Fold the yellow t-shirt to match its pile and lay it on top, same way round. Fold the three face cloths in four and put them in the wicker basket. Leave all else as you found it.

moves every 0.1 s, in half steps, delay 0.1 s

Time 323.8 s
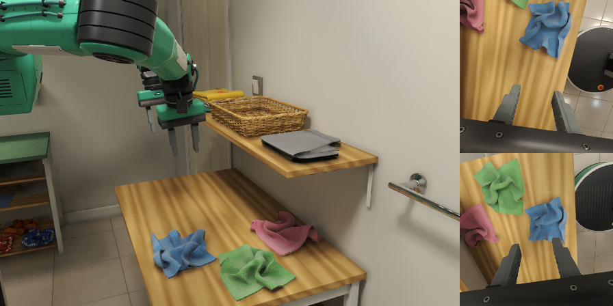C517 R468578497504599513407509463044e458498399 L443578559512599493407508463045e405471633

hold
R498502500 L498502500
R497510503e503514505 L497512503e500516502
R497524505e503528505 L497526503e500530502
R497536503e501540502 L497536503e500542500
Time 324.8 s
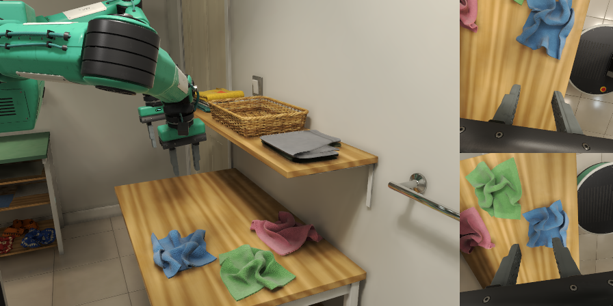C517 R468591496504599513407509463044e458511399 L443591559512599493407508463045e406484633

R498538501e501540502 L498538501e500542500
R498538501e501542502 L498538501e500544500
R496540501e501542502 L498540501e500544502
R496542501e501544502 L498542501e502546500
R498536501e501540502 L496538501e502542500
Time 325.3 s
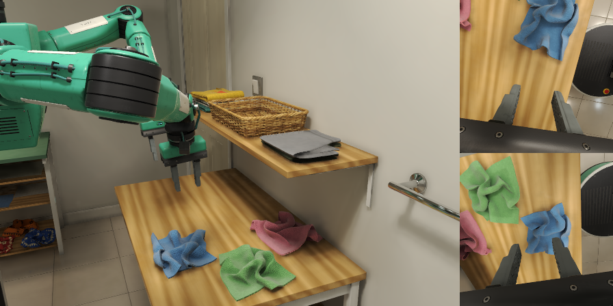C517 R468603496504599513407509463044e458522399 L443602559512599493407509463045e405495633

R498530501e501534502 L496532499e500536500
R498534501e501538502 L498534500e500540500
R498538501e501540502 L498538501e500544502
R498536500e501540502 L498538501e500542502
R498530501e501538502 L498530501e498538501
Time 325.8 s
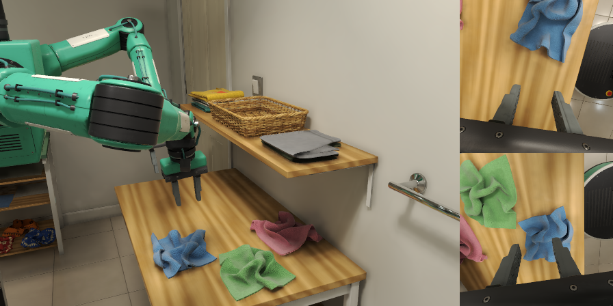C517 R468613496504599513407509463044e458533399 L443613559512599493407509463045e406506633

R496520501e501528502 L498518501e496526501
Re502514500 L496506501
hold
hold
hold
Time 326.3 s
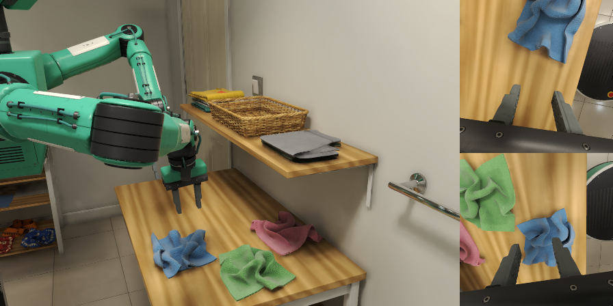C517 R468617496505599514407509463044e458538399 L443617559512599493407509463045e405511633

hold
R483532504496500501497 L488532483500500502496
R465564508493500502500 L476566463499500504494
R459580508493500502500 L472580456499500504500
R463580507494500500496e521536540 L475578461499500504500
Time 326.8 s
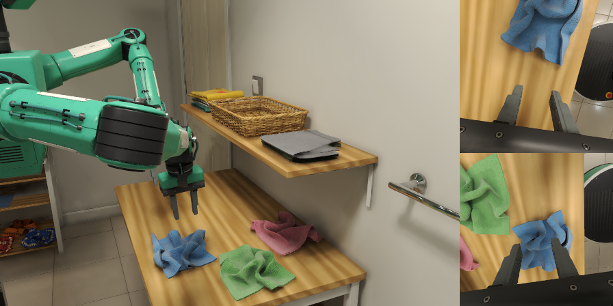C517 R465624497503599511407507463041e460541402 L441624555510599493407507463039e409516630

R465580508492500500500e522536543 L476576465501500504500
R465582508491500502500e520540544 L477578469501500504500e521588481
R469582507493500502500e516546543 L480576472499500504500e517594490
R474582506493500502500e512548542 L480578474499500504500
R476584504493500502500e510550542 L481576477501500504500e510574478
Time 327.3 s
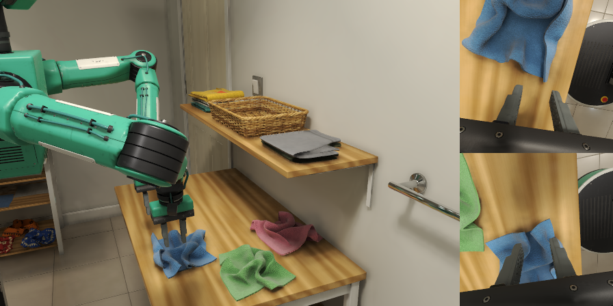C517 R456647499502600504407503463037e465552413 L436645546506600493407503463039e416536623

R479580503493500502500e506548541 L484570480501500504500e500588492
R485550502e504532526 L490544489499500504500e491564502
R493516502e501510511 L494516499
hold
hold
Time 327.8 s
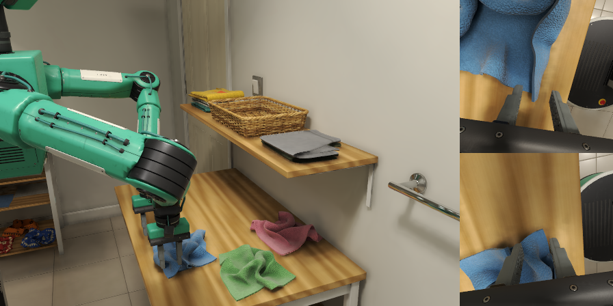C517 R452663500500600500407500463037e466561420 L433660542502600493407499463039e417552620

hold
L500498502
hold
L501498504
L500498502
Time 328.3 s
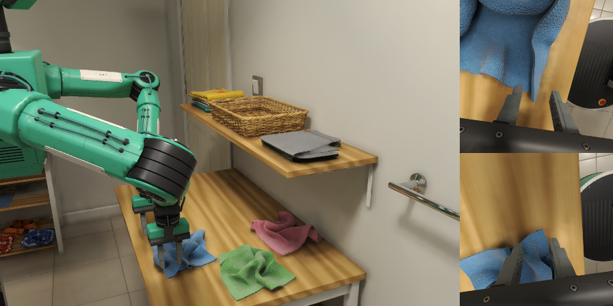C517 R452662500500600500407500463037e466561420 L433660542502600493407500463039e417552620

hold
hold
hold
R498504501500500500497 L498506501
R500512502500500500496 L498514501
R501520502 L498520501
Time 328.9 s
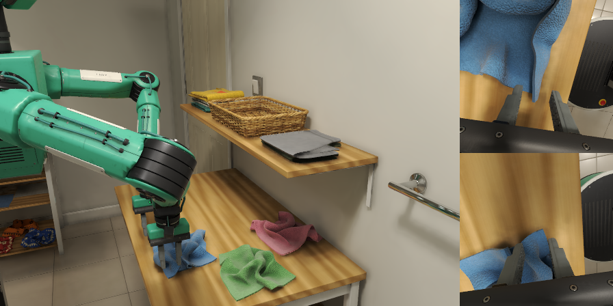C517 R452663500500600500407500463033e466561420 L433661542502600493407500463039e417552620

R501522502 L498524501500500500497
R501522502 L496526501
R501522502500500498497 L498524500
R500520502 L498522500
R500514502 L498518501e493526502
